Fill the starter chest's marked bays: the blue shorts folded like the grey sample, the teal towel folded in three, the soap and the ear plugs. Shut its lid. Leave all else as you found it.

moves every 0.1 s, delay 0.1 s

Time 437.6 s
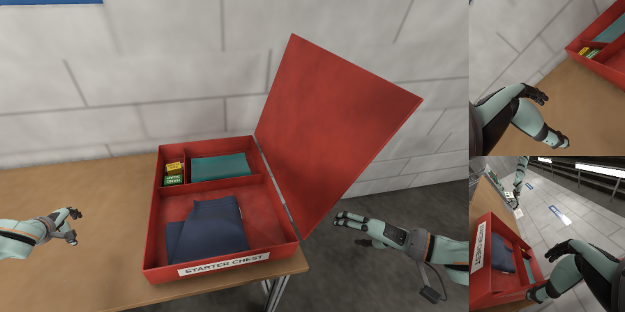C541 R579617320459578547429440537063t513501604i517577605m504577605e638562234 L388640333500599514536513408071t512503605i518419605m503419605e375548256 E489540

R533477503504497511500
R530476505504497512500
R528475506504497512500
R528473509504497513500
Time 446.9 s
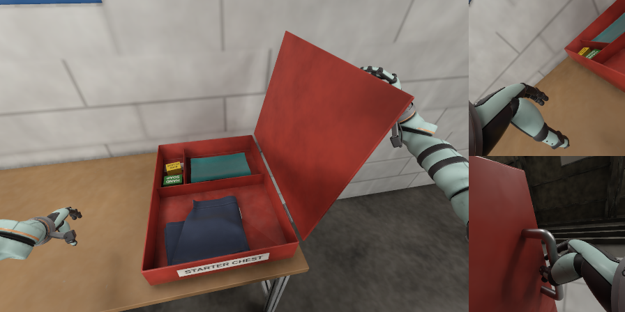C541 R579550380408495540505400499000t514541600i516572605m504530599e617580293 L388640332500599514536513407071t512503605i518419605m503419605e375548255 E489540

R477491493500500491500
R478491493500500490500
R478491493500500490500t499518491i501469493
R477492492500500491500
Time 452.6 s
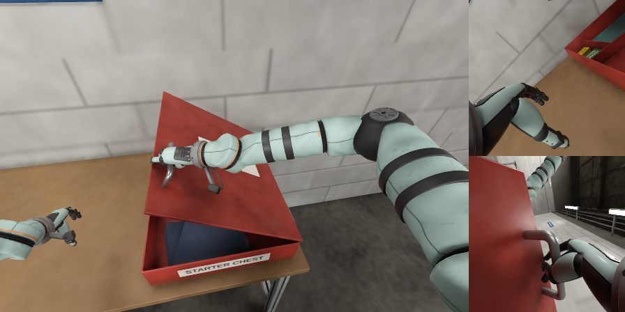C541 R457599354450572548414453481000t515548597i516571605m504529598e566551325 L389640332500599514536513407071t512503605i518419605m503419605e376548253 E489540

R488519493501501491500
R489519493501501491500
R489520493502501491500
R489520493502501491500t500515491
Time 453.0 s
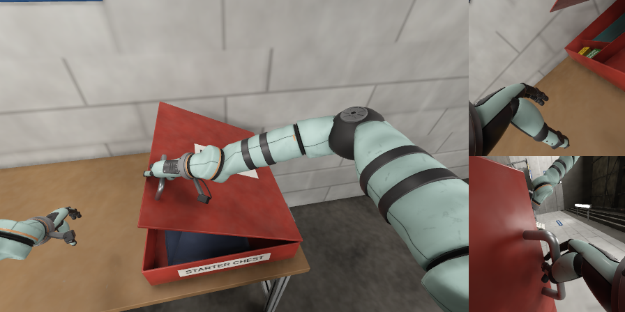C541 R450609353457575550410462481000t515548597i516571605m504529598e555551325 L389639332500599514536513407071t512503605i518419605m503419605e376548253 E489540

R490521493501501491500
R491521493501501491500
R491521493501501491500t499514491
R492521493502501491500
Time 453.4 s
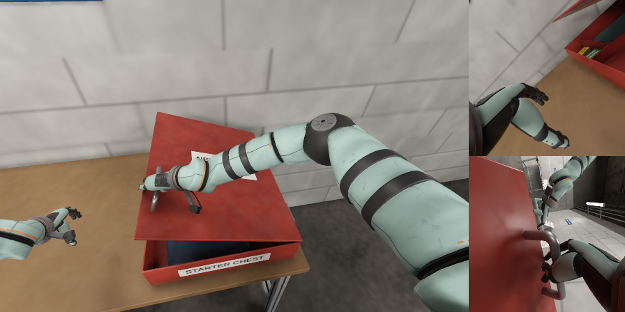C541 R445621352465579551406471480000t515548597i516571605m504529598e544554323 L389639332500599514536513407071t512503605i518419605m503419605e376548253 E489540

R493522493502500491500
R493522494501500492500
R494522494501501492500t499513492
R495522494502501491500
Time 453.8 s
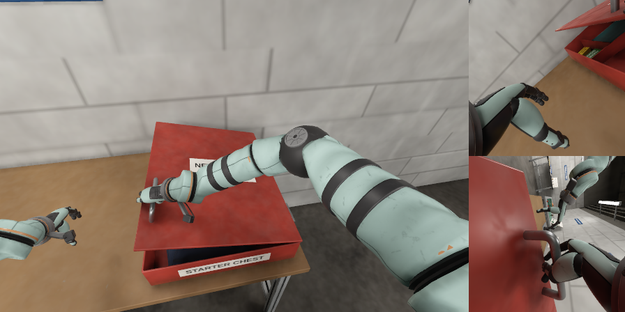C541 R441633351472580553404480480000t514548597i516571605m504529598e534558319 L389639332500599514536513407071t512503605i518419605m503419605e377548253 E489540

R496522494502501491500
R497519494501501493500
R498516494501500494500t498512493
R499511495501500494500
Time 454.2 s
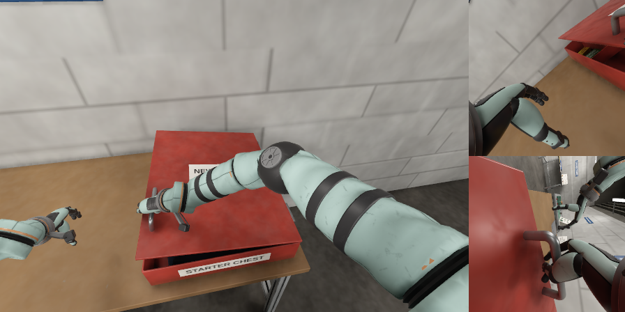C541 R439644351479581554403489480000t514548597i516570605m504529598e526564315 L389639332500599514536513407071t512503605i518419605m503419605e377548254 E489540

R501506495
R502500495501501497500
Rt504518487i501472493
hold
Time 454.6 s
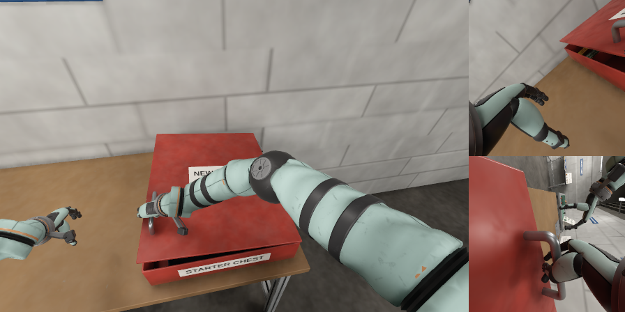C541 R439646351481581555402491480000t514548597i516570605m504529598e524565313 L389639332500599514536513407071t512503605i518419605m503419605e377548254 E489540

hold
R502498495500500497500t502515490i501471493
R502500495t501513491
R501501495501501496500
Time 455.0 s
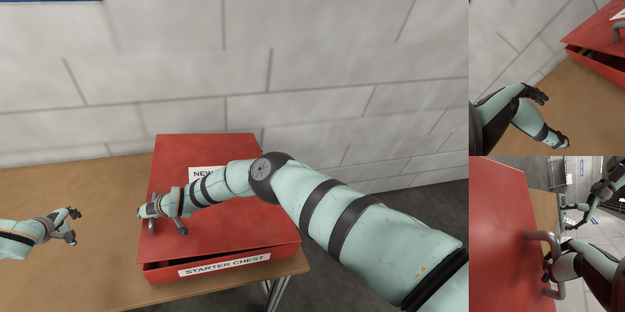C541 R438647351481582555403492479000t516550596i515571605m504529598e523566312 L389639332500599514536513407071t512503605i518419605m503419605e376548253 E489540

R501502495
R501503495501501496500
R501505495
R501505495500501496500
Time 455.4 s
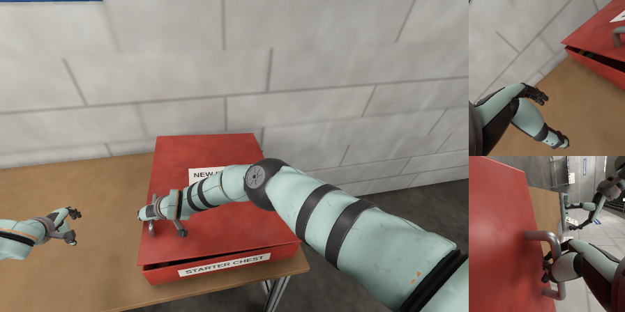C541 R438650351483581556402494479000t516550596i515570605m504529598e521569310 L389639332500599514536513407071t512503605i518419605m503419605e377548253 E489540

R501504495500501495500
R502503495t500512492
R502501495501501496500
R502501495
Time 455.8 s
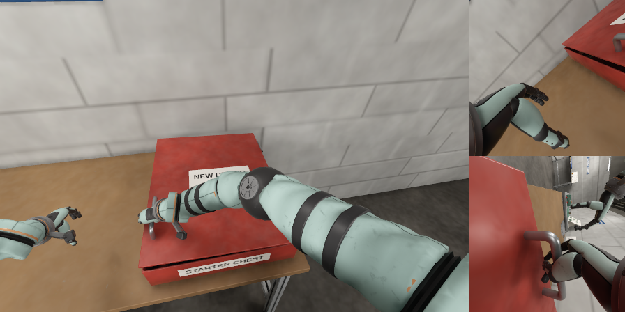C541 R438653351485582556402497479000t516550596i515571605m504529598e519571309 L389639332500599514536513407071t512503605i518419605m503419605e377548254 E489540

R502499495
hold
hold
hold
R502497496
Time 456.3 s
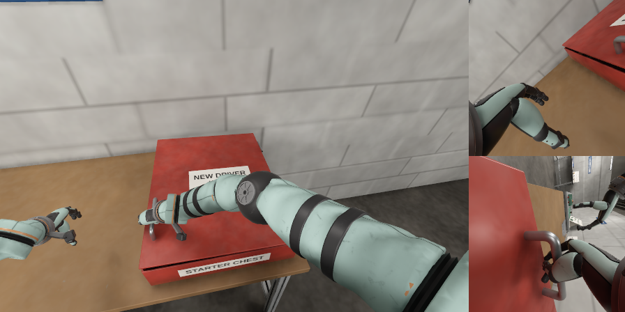C541 R438655350486582556402498479000t516550596i515570605m504529598e518572307 L389639332500599514536513407071t512503605i518419605m503419605e376548253 E489540

R502499496500501497500t499512493i502471493
R502500495
R502501495501501496500
R502502495
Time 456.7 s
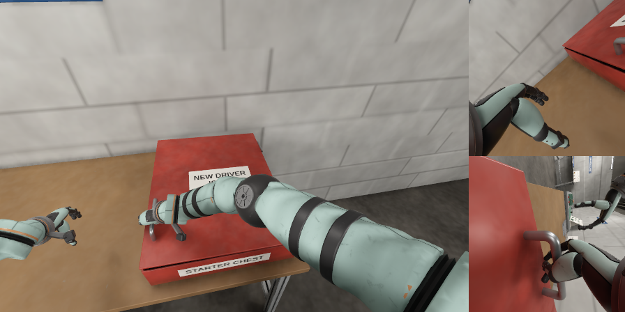C541 R437656351487582556402498480000t515549597i516570605m504529598e517574306 L389639332500599514536513407071t512503605i518419605m503419605e376548254 E489540

R502502495500500496500t499514491
R502501495500500496500
R502500495
R502499495500500496500
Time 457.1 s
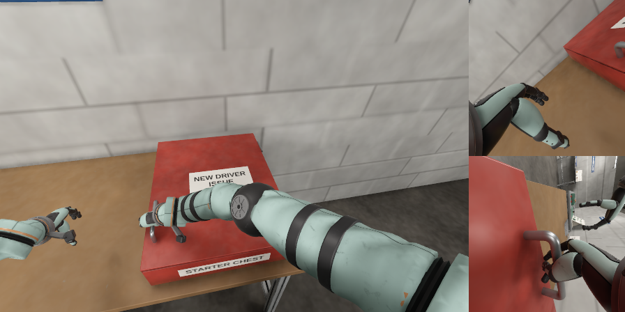C541 R437658351488582557402500479000t515550597i517570605m504529598e515577303 L389639332500599514536513407071t512503605i518419605m503419605e376548254 E489540

R502499495
hold
hold
R503498496t499510494i501478496
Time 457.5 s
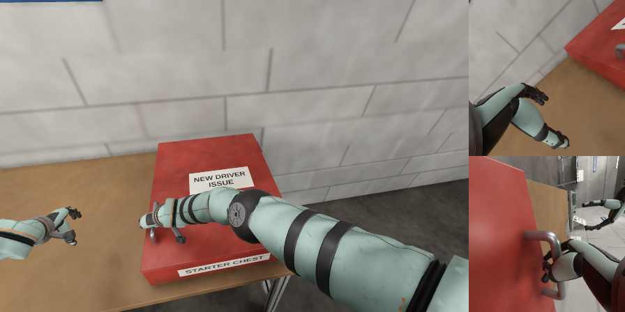C541 R437659351489582557402501479000t515550597i517570605m504529598e515578302 L389639332500599514536513407071t512503605i518419605m503419605e376548254 E489540

Rt500503498i500492499
Rt500499500i500501500m500501500
Rt500499500i500501500m500502500
Rt500498500i500502500m500503500
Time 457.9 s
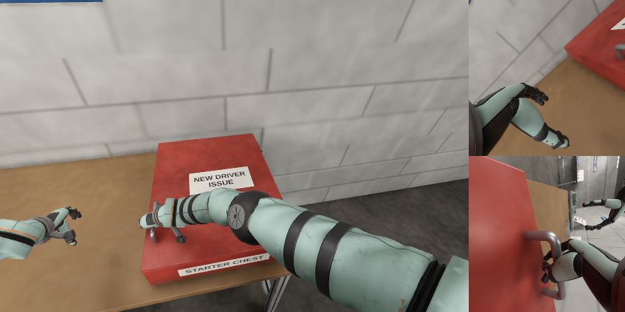C541 R437660351490582557402502479000t516548597i516571605m504529598e514578302 L389639332500599514536513408071t512503605i518419605m503419605e376548254 E489540

Rt499498500i500503500m500504501
Rt499490503i501507500m500510503
Rt497472506i502514499m500522506
R502498498t497458505i502517498m500530506
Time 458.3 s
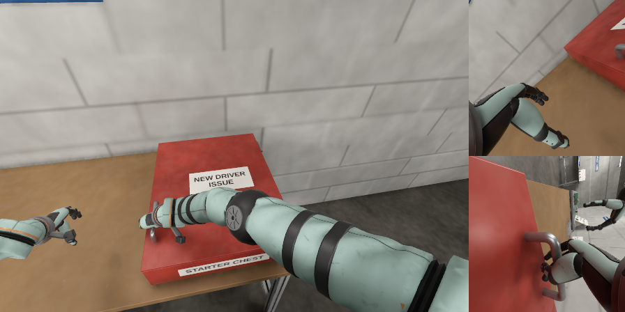C541 R437659351491582557402503479000t515543598i516576605m504535599e513577302 L389639332500599514536513408071t512503605i518419605m503419605e376548255 E489540

Rt498466504i501511499m500530505
Rt499481501i500505499
Rt500493501m499514501
Ri500499501
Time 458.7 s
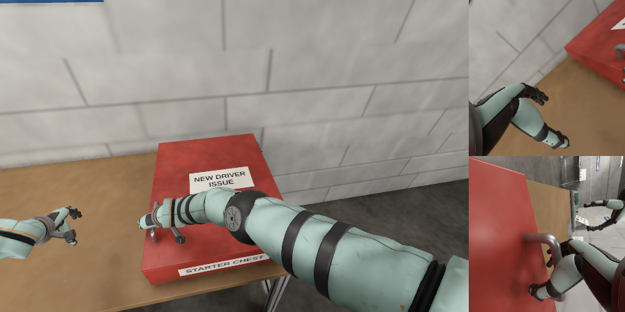C541 R437660351491582557402504479060t513506604i518589604m504568605e513577302 L389639332500599514536513408071t512503605i518419605m503419605e376548255 E489540

Ri500499500
Ri500499500m500502500
Ri500497501
Ri500497501
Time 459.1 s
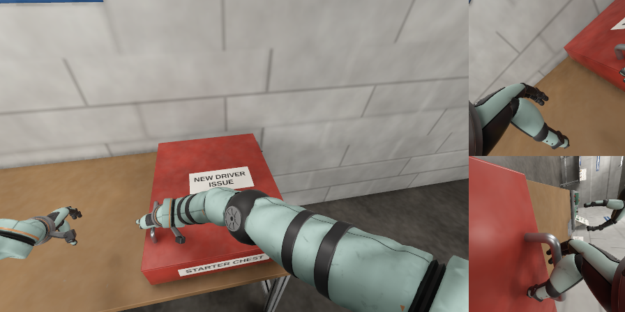C541 R437660351491582557402504479063t513505605i518586605m503574605e513577302 L389639332500599514536513408071t512503605i518419605m503419605e376548255 E489540

Ri500496501
Ri500495500
R503497499i500495500
R504497499i500496500
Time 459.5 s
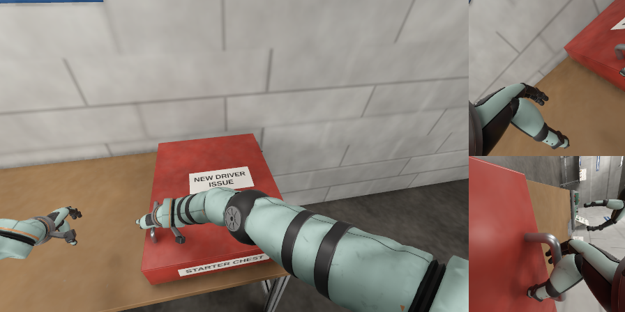C541 R437660351491582557402504479060t513505605i517581606m503574605e513577302 L389639332500599514536513408071t512503605i518419605m503419605e376548255 E489540

Ri500496500
Ri500496500
hold
Ri500497500
R503496498
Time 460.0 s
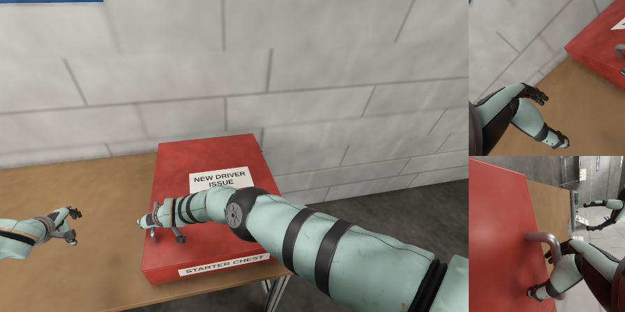C541 R438659351491582557402504479058t513505605i517577606m503574605e514576303 L389639332500599514536513408071t512503605i518419605m503419605e376548255 E489540

R503491495i501497500
R503485491
R503478487e503470512
R503474483i500501500e506469513
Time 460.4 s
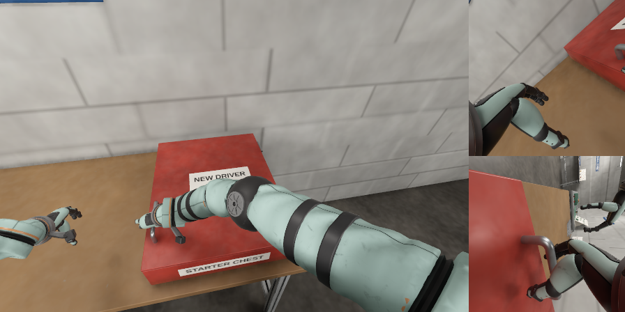C541 R438655348491582557402503479057t513505605i518573606m503574605e515566307 L389639332500599514536513407071t512503605i518419605m503419605e376548255 E489540

R505474481e507470512
R506475480499501501500e509476512
R507477479498504502500e512481511
R508478479497506503500
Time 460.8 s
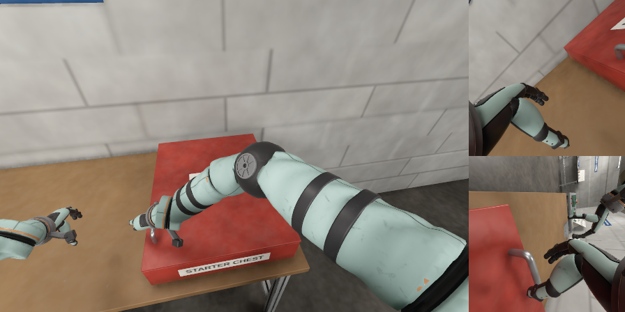C541 R440645340491582557402502481057t513505605i518574606m503574605e520555313 L389640332500599514536513407071t512503605i518419605m503419605e376548255 E489540

R510479480496507504500
R512480480496507504500
R515480480497507504500
R517481480496508504500
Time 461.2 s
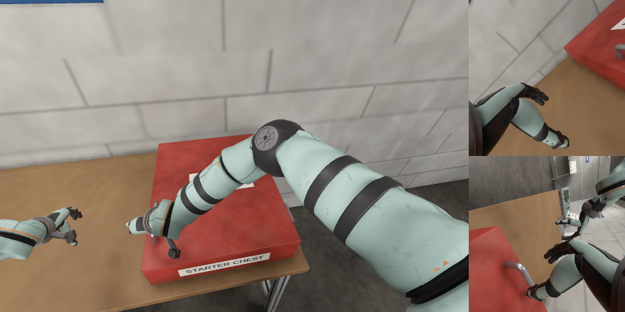C541 R444636331492584553400496492057t513505605i518574606m503574605e527549318 L389640332500599514536513407071t512503605i518419605m503419605e376548255 E489540

R519482480496508504500
R521483480496507504500e516491507
R523484480497507504500e517492507
R526485480497508504500e519496508
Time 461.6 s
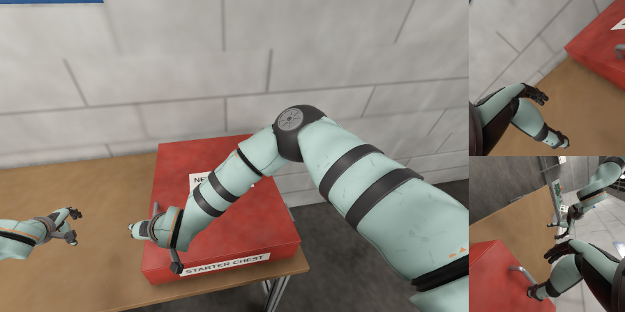C541 R452628323492587549401489503057t513505605i518574606m503574605e535545321 L389640332500599514536513407071t512503605i518419605m503419605e376548255 E489540

R528486479496508504500e521499508
R529487479496507504500e521501507
R531489480497508504500e520501506
R531491480497508504500
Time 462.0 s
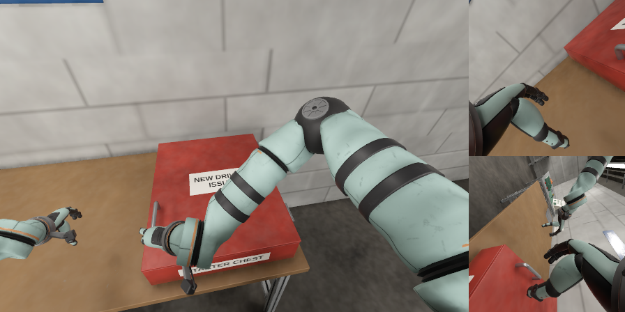C541 R464622314492589545403483515057t513505605i518574606m503574605e544545324 L389640332500599514536513407071t512503605i518419605m503419605e376548255 E489540

R528493482497506503500
R524495486497505503500
R519496489498504502500
R513498492499503501500
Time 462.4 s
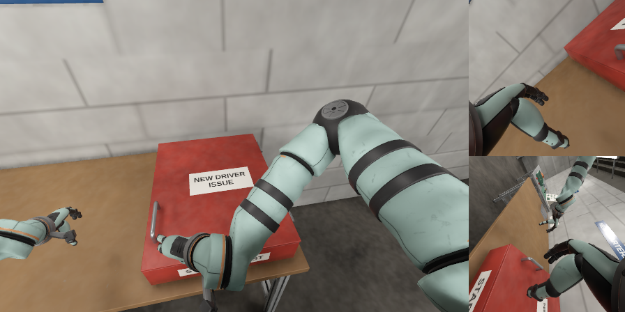C541 R475620307491590542406479525057t513505605i518574606m503574605e552548326 L389640332500599514536513407071t512503605i518419605m503419605e376548255 E489540

R506499496
hold
hold
hold
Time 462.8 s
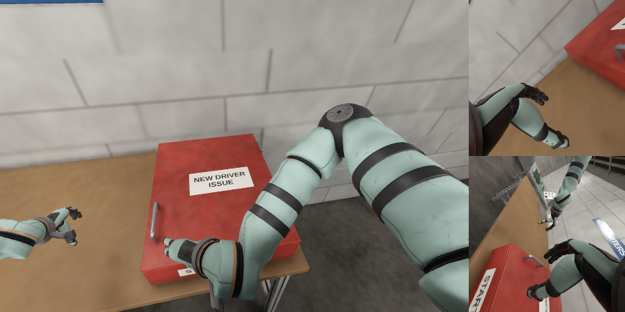C541 R478620306491591541406479527057t513505605i518574606m503574605e553549326 L389640332500599514536513408071t512503605i518419605m503419605e376548255 E489540

hold
R501499499
R501500499
hold
hold
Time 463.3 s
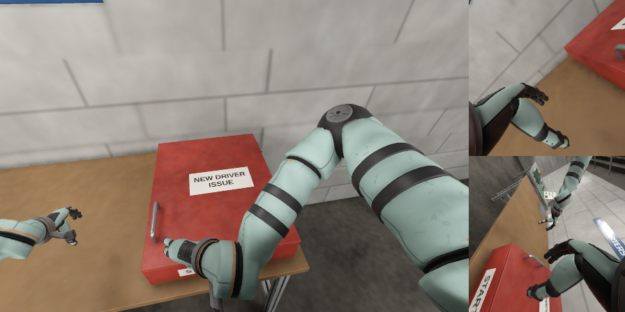C541 R477620306491591541406479527057t513505605i518574606m503574605e552549326 L389640332500599514536513408071t512503605i518419605m503419605e376548255 E489540

hold
hold
hold
hold
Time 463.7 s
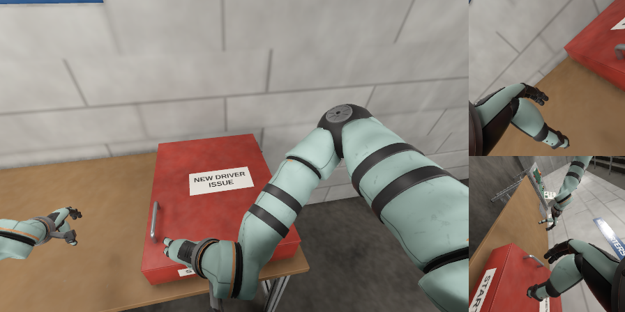C541 R477620306491591541406479527057t513505605i518574606m503574605e552549326 L389640332500599514536513408071t512503605i518419605m503419605e376548255 E489540

hold
hold
hold
hold
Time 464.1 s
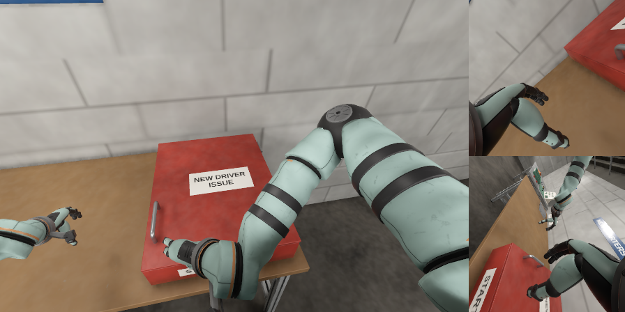C541 R477620306491591541406479527057t513505605i518574606m503574605e552549326 L389640332500599514536513408071t512503605i518419605m503419605e376548255 E489540

done
